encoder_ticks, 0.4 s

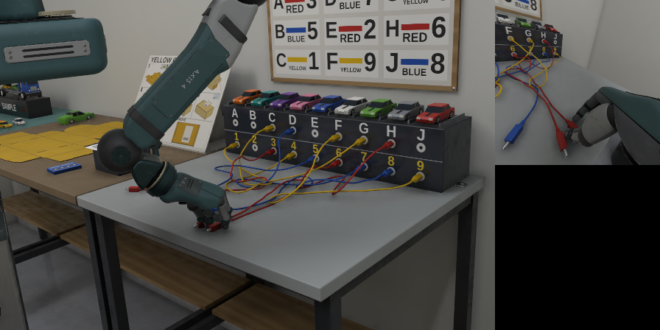R joints 11 94 134 -94 44, 315 -14 15, 34 36 -87, 72 -70 0, 7, tips 16 31 125, 16 64 126, 7 43 74. Torso joints 809. Base. Camera -28 -909 407, 41 87 -28, 89 -44 -7
2171,3117,3577,975,2543,7,16,31,125,16,64,126,7,43,74,809,0,0,2048

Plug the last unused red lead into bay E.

2171,3120,3571,979,2543,0,15,37,124,16,56,125,6,43,74,809,0,0,2048
